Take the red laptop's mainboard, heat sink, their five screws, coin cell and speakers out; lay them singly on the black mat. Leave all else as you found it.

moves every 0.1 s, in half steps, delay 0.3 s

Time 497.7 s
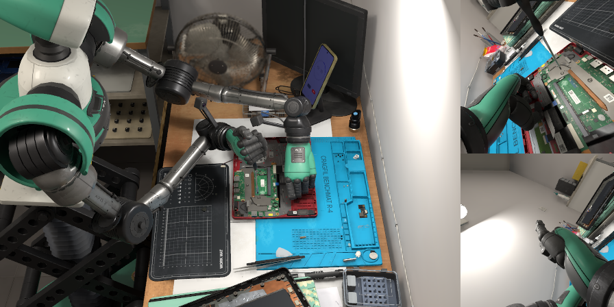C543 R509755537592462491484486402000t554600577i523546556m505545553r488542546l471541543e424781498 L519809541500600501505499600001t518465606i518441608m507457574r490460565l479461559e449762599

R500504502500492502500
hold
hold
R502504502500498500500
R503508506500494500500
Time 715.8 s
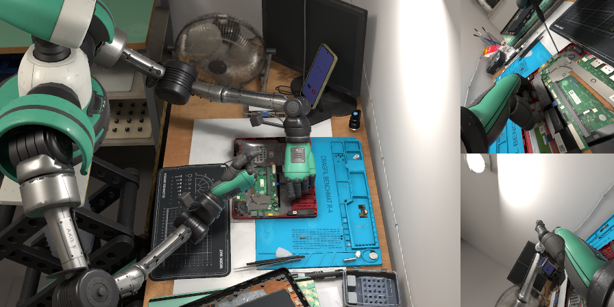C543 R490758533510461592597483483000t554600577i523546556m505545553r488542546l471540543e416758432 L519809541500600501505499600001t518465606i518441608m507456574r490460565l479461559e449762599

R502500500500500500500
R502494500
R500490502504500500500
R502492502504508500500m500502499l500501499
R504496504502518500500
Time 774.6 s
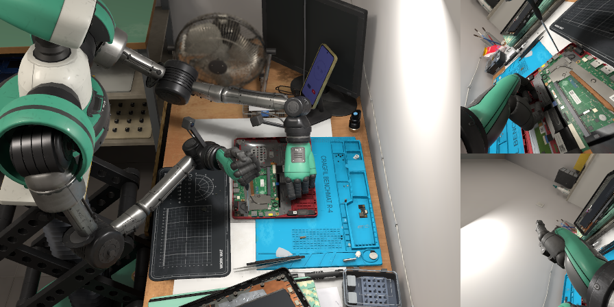C543 R505757523594466498493489401000t554600577i523546556m505545553r488542547l471540543e407787489 L519809541500600501505499600001t518465606i518441608m507457574r490460565l479461559e449762599

R502506502500492500500 Li499496502
R502506502500492500500
R500504502500494500500
R500502502500496500500
R500502502500496500500 Li499497503
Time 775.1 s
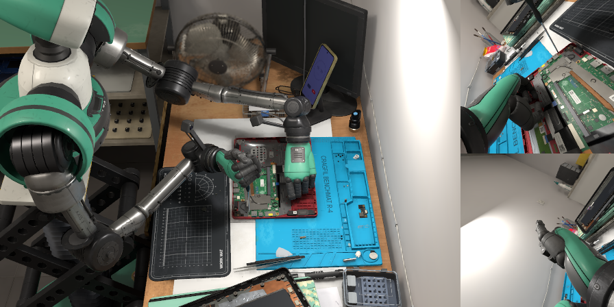C543 R505759523594466503499489401000t554600577i523546556m505545553r488542547l471540543e407787486 L519810541500600501505499600001t518465606i518441607m507456574r490460565l479461559e449762599

R500502502500496500500
hold
hold
hold
R502502500
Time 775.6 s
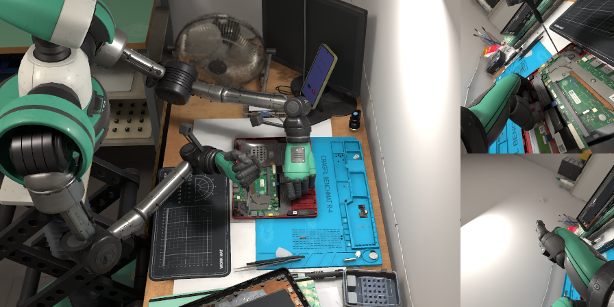C543 R505759524594466506502489401000t554600577i523546556m505545553r488542547l471540544e406787485 L519810541500600501505499600001t518465606i518441607m507456574r490460565l479461559e449762599

R504504500
R504504502500496500500 Li499498504
R502504504500488500500
R499502506500476500500
R497504510500466498500
R495504513500460498500
R495504513500458498500
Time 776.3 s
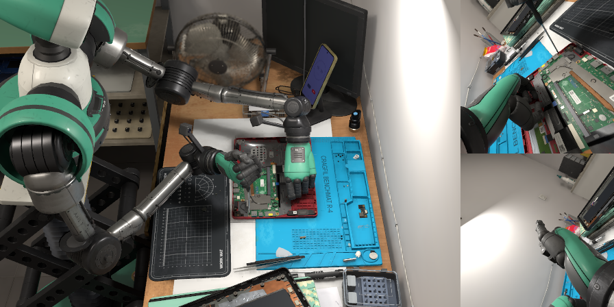C543 R505759525594466511507489401000t554600577i523546556m505545553r488542547l471540544e405787482 L519809541500600501505499600001t518465606i518441608m507457574r490460565l479461559e449762599

R495502511500458498500
R493504511500458498500
R491504511502456500500 Li499497502
R491504511502456500500
R491504511500458498500 Li499496502
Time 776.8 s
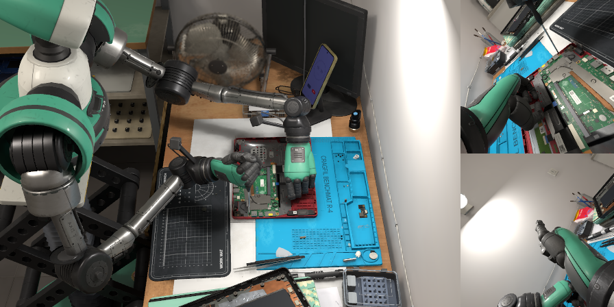C543 R504759529584466541540488409000t554600577i523546556m505545553r488542547l471540543e403784466 L519809541500600501505499600001t518465606i518442608m507457574r490460565l479461559e449762599

R491504509500458498500
R489502509500458500500
R489504507502456500500
R489504507502456500500
R488504505500458500500
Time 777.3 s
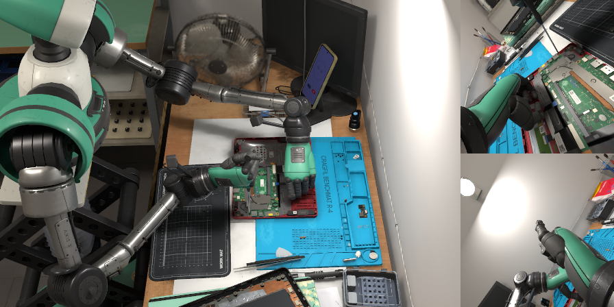C543 R500759532564466569570488429000t554600577i523546556m505545553r488542547l471540544e404777450 L519809541500600501505499600001t518465606i518441608m507457574r490460565l479461559e449762599

R488504505500458500500
R488504503502458500500
R488504503502458500500
R488504501500458500500 Li499497503
R488504501500458500500
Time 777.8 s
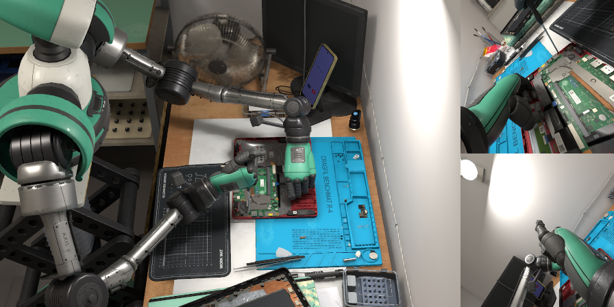C543 R496759535539466586589488455000t554600577i523546556m505545553r488542547l471540544e408769440 L519809541500600501505499600001t518465606i518441608m507456574r490460565l479461559e449762599

R488502499500458500500
R488502499502456500500
R488504497502456500500
R488504497500458500500
R489504495500458500500
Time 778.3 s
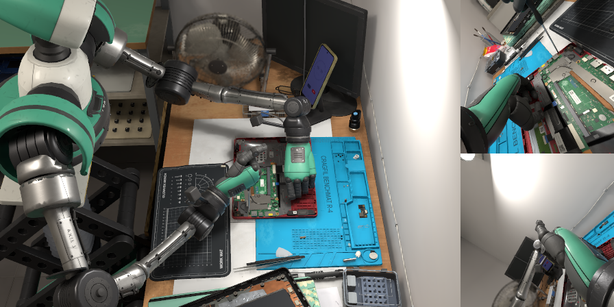C543 R492759535506466594599487489000t554600577i523546556m505545553r488542547l471540543e417757431 L519809541500600501505499600001t518465606i518441608m507457574r490460565l479461559e449762599

R489502495500458502500
R489502493500456502500
R489504493502458500500
R491504493502458500500
R491504493500458500500
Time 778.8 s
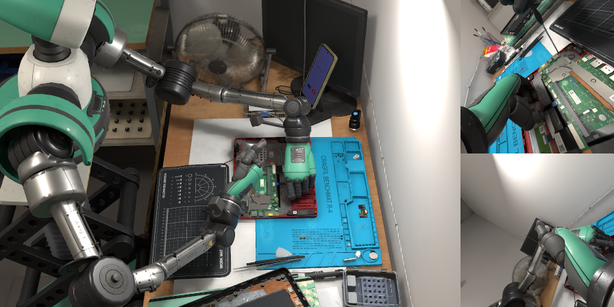C543 R487759534469466589595488528000t554600577i523546556m505545553r488542547l471540543e428747430 L519809541500600501505499600001t518465606i518441608m507457574r490460565l479461559e449762599

R491504491500456500500
R491502491502458500500 Li499498503
R493502491502458500500 Li499498504
R495502490500458502500
R495504488500456502500
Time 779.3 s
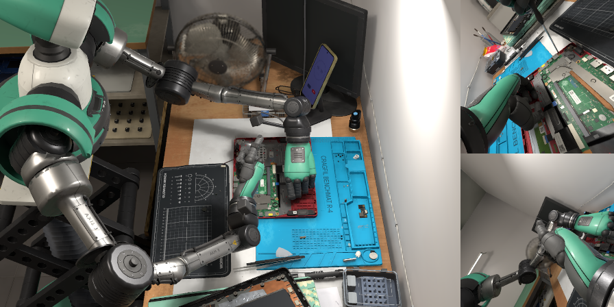C543 R483759531439467572578487561000t554600577i523547556m505545553r488542547l471540544e437744435 L519809541500600501505499600001t518465606i518441608m507457574r490460565l479461559e449762599

R495504488502458500500
R497504488502458500500 Li499496503
R497502488502458500500
R499502488500456502500
R499504490500462502500 Li499496502
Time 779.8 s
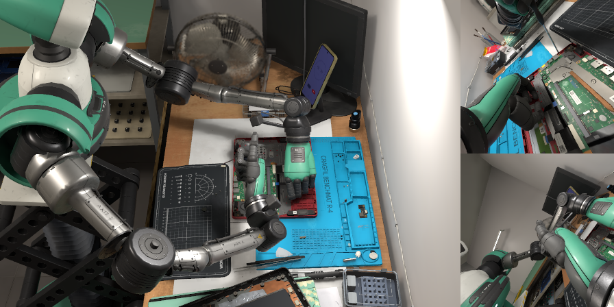C543 R480759527418467546552487584000t554600577i523547556m505545553r488542547l471540544e447744444 L519809541500600501505499600000t518465606i518442609m507457574r490460565l479461559e449762599

R501502492502470502500 L500512502
R499502494502480500500
hold
hold
hold
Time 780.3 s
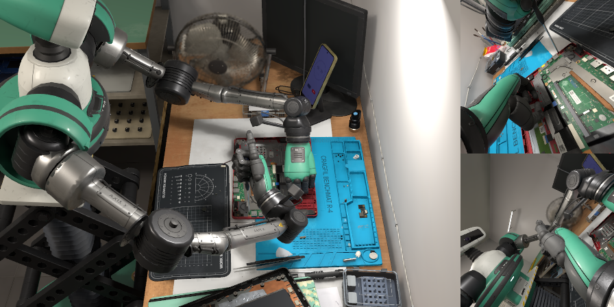C543 R479759524408467521526487596000t554600577i523547556m505545553r488542547l471540544e453744453 L519809541500600501505499600001t518465606i518441608m507457574r490460565l479461559e449762599

hold
R502494500
R502490502500502502500
R502490504502510502500
R503496506502520502500
R503498510500536502500
R506498516500552500500
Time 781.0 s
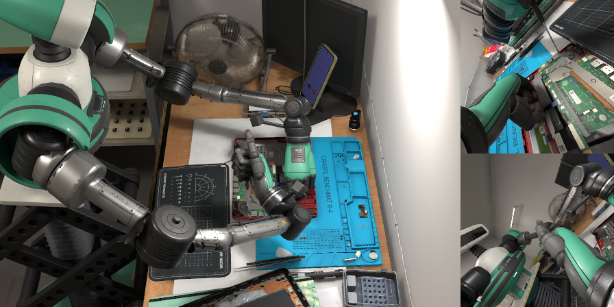C543 R479757523407467518523488597000t554600577i523546556m505545553r488542547l471540543e453744453 L519809541500600501505499600001t518465606i518441608m507457574r490460565l479461559e449762599

R510498519500570500500
R512500521500582502500
R516500520500588502500
R520498518500592502500
R524498516500592502500
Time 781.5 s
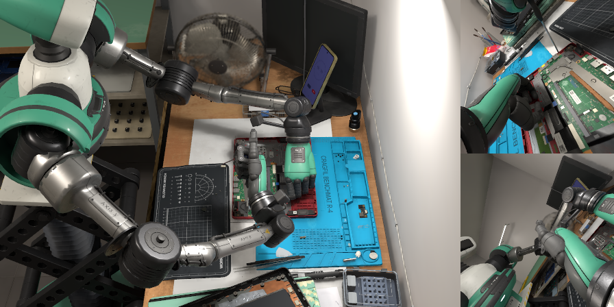C543 R480757528419466548555486583000t554600577i523546556m505545553r488542547l471540543e445744442 L519809541500600501505499600001t518465606i518441608m507457574r490460565l479461559e449762599

R525500514500592504500e419540478
R525500510500588504500
R525500506498584504500
R526500501500584502500 Li499496503
R528500497500586502500e417610579 Li498496504
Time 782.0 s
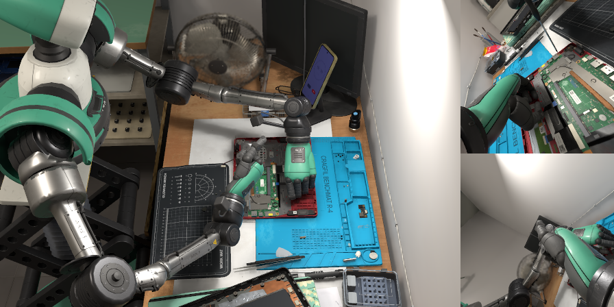C543 R489756534483465592598487513000t554600577i523546556m505545553r488542547l471540543e421752429 L519809541500600501505499600001t518465606i518441608m507457574r490460565l479461559e449762599

R529500491502590502500e426606602
R529502487500592504500e440598625
R528504481500594504500e456584641
R526504479500594504500e477568651
R522500478502592502500e499548651
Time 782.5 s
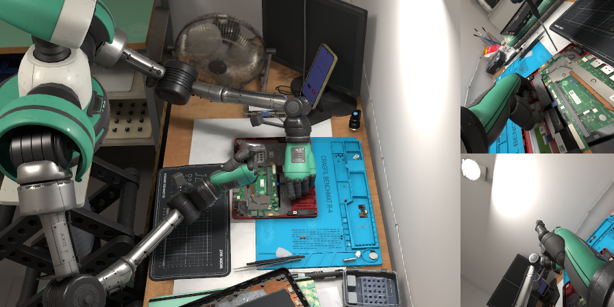C543 R498756533549465580582487444000t554600577i523546556m505545553r488542547l471540543e402777449 L519809541500600501505499600001t518465606i518441608m507457574r490460565l479461559e449762599

R518502478502592502500e530528636
R514502479502584502500e544510618
R510500481502572502500e540500602
R506500483502554502500
R503500490500538502500
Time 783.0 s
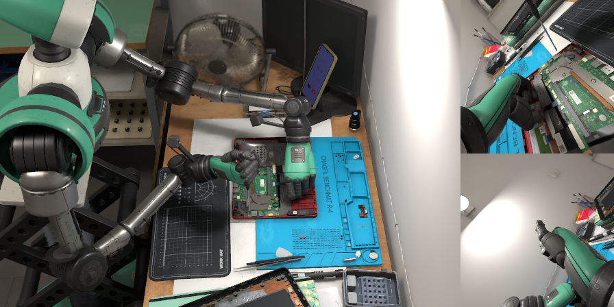C543 R504757526590466528526488404000t554600577i523546556m505545553r488542547l471540543e401787476 L519809541500600501505499600001t518465606i518441608m507457574r490460565l479461559e449762599

R502502496500516502500 Li499495502
R502504500500498500500
R500506502502488500500
R500504504500486500500
R500502504500490500500
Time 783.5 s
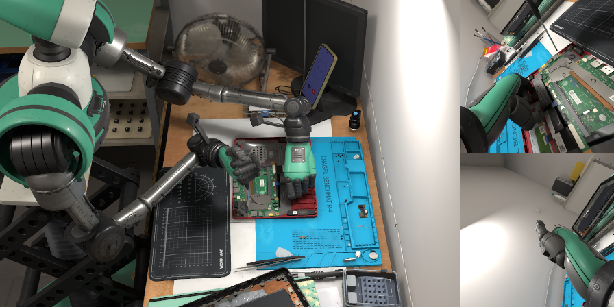C543 R505757522594466489485489402000t554600577i523546556m505545553r488542547l471540543e407786493 L519809541500600501505499600001t518465606i518441608m507457574r490460565l479461559e449762599

hold
Li499496504
hold
hold
hold
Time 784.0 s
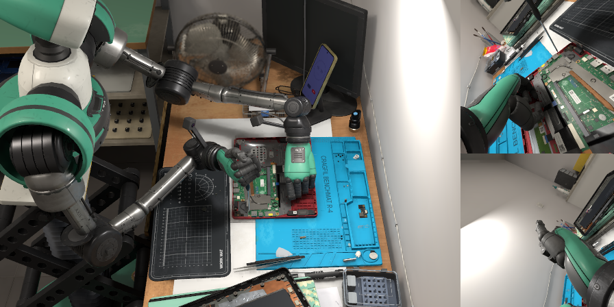C543 R505757523594466497493489401000t554600577i523546556m505545553r488542547l471540543e406787490 L519810541500600501505499600001t518465606i518441607m507456574r490460565l479461559e449762599

R500504502500496500500
R498506502500494500500 Li499497503
R498506502500492500500
R500504502500492500500 Li498497504
R502504502500494500500
R502504500500494500500
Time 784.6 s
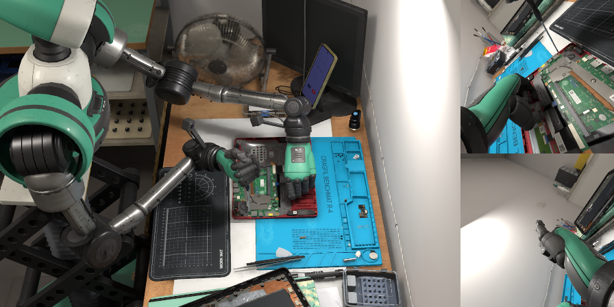C543 R505758523594466499495489401000t554600577i523546556m505545553r488542547l471540543e405787489 L519809541500600501505499600001t518465606i518441608m507456574r490460565l479461559e449762599

R500504500
R500504502500496500500
R502504502
Li499496503
hold
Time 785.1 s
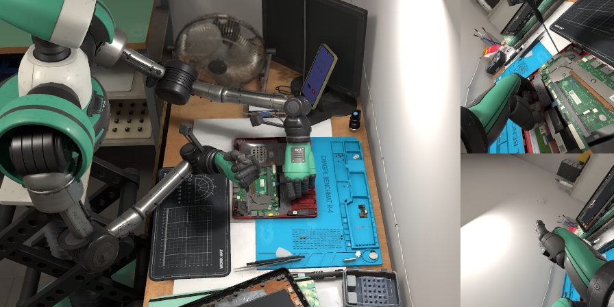C543 R504759524594466504500489401000t554600577i523546556m505545553r488542547l471540544e404787487 L519809541500600501505499600001t518465606i518442608m507457574r490460565l479461559e449762599

hold
R502498500
R502494498
R504492496500508500500
R504494496500514500500 Li499495502
R504496496500516500500
R502500496500514500500 L498512502
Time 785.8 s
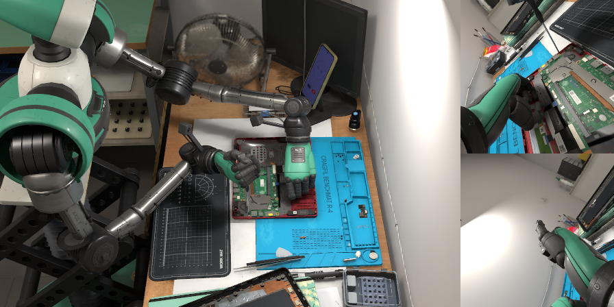C543 R504758524594466505501489401000t554600577i523546556m505545553r488542547l471540543e404787487 L519809541500600501505499600001t518465606i518442608m507457574r490460565l479461559e449762599

R502502498500506500500
R502502502500498500500
R500502502500492500500
R500504502500492502500
R500504502500492502500 Li499496504
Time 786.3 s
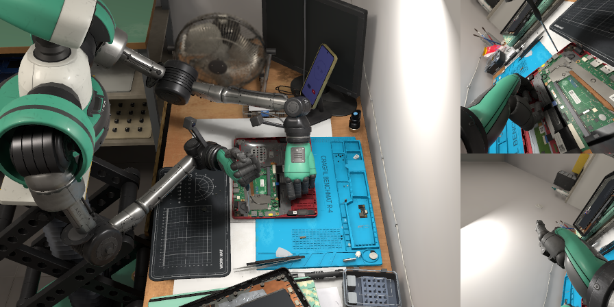C543 R505758522594466496491489401000t554600577i523546556m505545553r488542547l471540543e406787491 L519810541500600501505499600001t518465606i518441607m507456574r490460565l479461559e449762599

R500504502500492500500
R500504502500494500500
R502504502500494500500
R502504502500494500500 Li499497504
Re503500488
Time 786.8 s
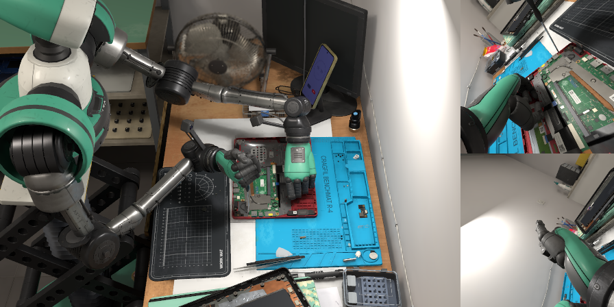C543 R505758523594466502498489401000t554600577i523546556m505545553r488542547l471540543e404787488 L519809541500600501505499600001t518465606i518441608m507456574r490460565l479461559e449762599

R500502500500498500500
hold
hold
R502504500
R504504502
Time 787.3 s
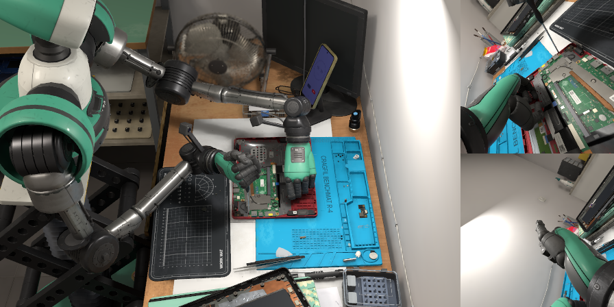C543 R505759524594466505502489401000t554600577i523546556m505545553r488542547l471540543e405787486 L519809541500600501505499600001t518465606i518441608m507457574r490460565l479461559e449762599

R504504502500496500500
R504504504500488500500
R501502506500478498500
R497502510500466498500 Li499496503
R495504511502460498500
R495504511500458498500
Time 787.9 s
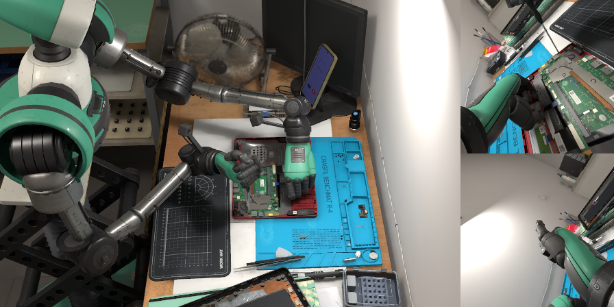C543 R505759525593467513509489401000t554600577i523547556m505545553r488542547l471540543e404787483 L519809541500600501505499600001t518465606i518441608m507457574r490460565l479461559e449762599

R495504513500458498500
R493504511500458498500
R491504511500458500500 Li499496502
R491504509500458500500
R491504509502458498500
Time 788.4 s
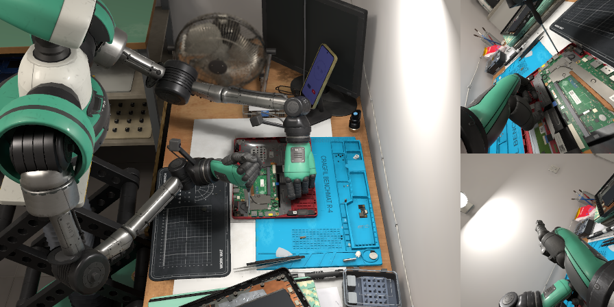C543 R504759529585466541539489409000t554600577i523547556m505545553r488542547l471540543e402786471 L519809541500600501505499600001t518465606i518441608m507457574r490460565l479461559e449762599

R491504509502458498500
R489504509500456500500
R489504507500456500500
R488504505502458500500
R488504505502458500500
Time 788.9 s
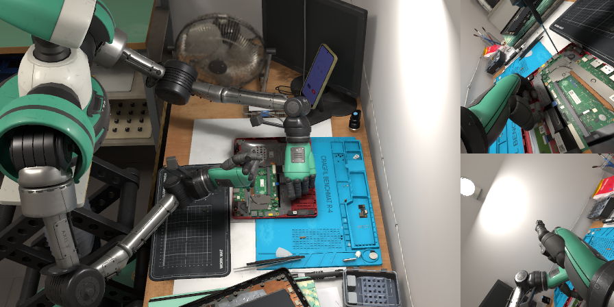C543 R500759532562466571572488431000t554600577i523546556m505545553r488542547l471540544e403778451 L519810541500600501505499600001t518465606i518441607m507457574r490460565l479461559e449762599

R488504505500458500500 Li499496503
R488504503500458500500
R488504501500458500500
R488504501502458500500 Li499496504
R488504499502456500500
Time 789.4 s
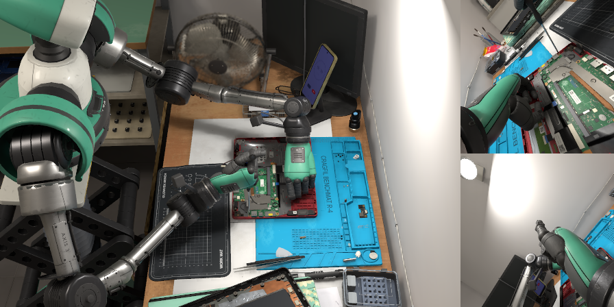C543 R496759534533466588591488461000t554600577i523546556m505545553r488542547l471540544e408768438 L519810541500600501505499600001t518465606i518441607m507457574r490460565l479461559e449762599

R488504499500456500500
R488504497500458500500
R490504497500458500500
R490504497500458500500
R489504495500458500500
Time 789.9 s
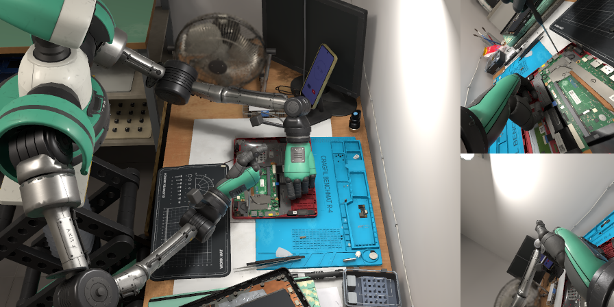C543 R491759535500466594599487496000t554600577i523546556m505545553r488542547l471540544e418755430 L519809541500600501505499600001t518465606i518441608m507457574r490460565l479461559e449762599

R489504495500458500500 Li499497503
R489504493500456500500
R491504493500456502500
R491504493500456500500
R491504493500458500500
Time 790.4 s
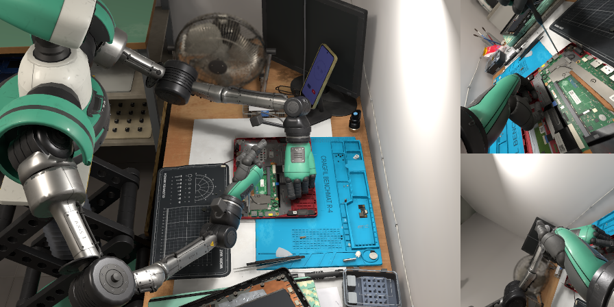C543 R487759533466466588594487531000t554600577i523546556m505545553r488542547l471540544e427747430 L519809541500600501505499600001t518465606i518441608m507457574r490460565l479461559e449762599

R491504491500458500500
R493504491500458500500
R493504491500456500500
R495504490500456500500
R495504488500458500500
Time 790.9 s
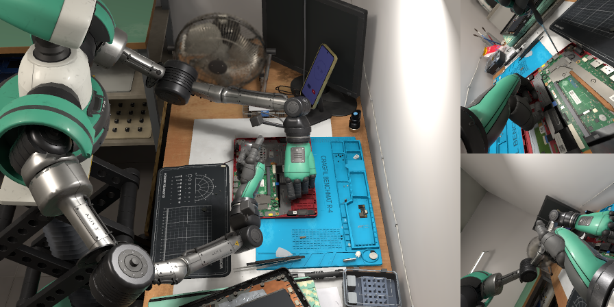C543 R483759531440466573579487560000t554600577i523546556m505545553r488542547l471540544e435745433 L519809541500600501505499600001t518465606i518441608m507457574r490460565l479461559e449762599

R495504488500458502500
R497504488502458502500
R499504488502456500500
R499504488500456500500
R499504488500460500500
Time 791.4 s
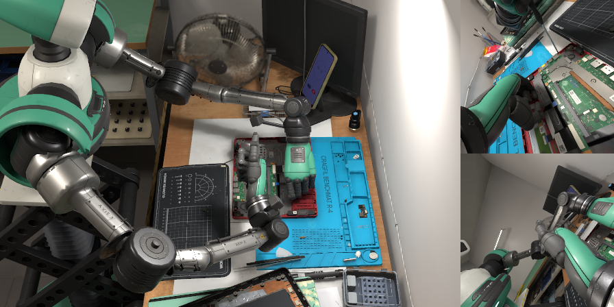C543 R480759526417466544550487585000t554600577i523547556m505545553r488542547l471540544e446744444 L519809541500600501505499600001t518465606i518441608m507457574r490460565l479461559e449762599

R499504490500470502500
R499504494500480502500
Li499496504
R502504500500496500500
hold
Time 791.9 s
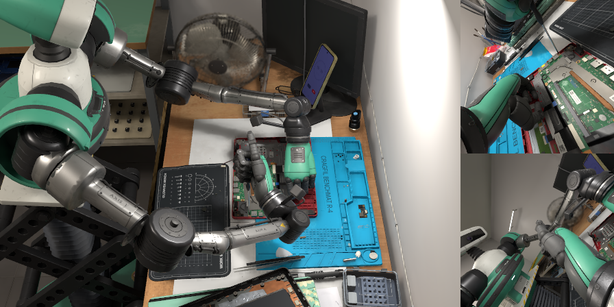C543 R480759523408467519524487596000t554600577i523547556m505545553r488542547l471540544e453745454 L519809541500600501505499600001t518465606i518441608m507457574r490460565l479461559e449762599

hold
R502494500
R502488500500500502500
R502490504500508502500m500502499
R501496506500520502500
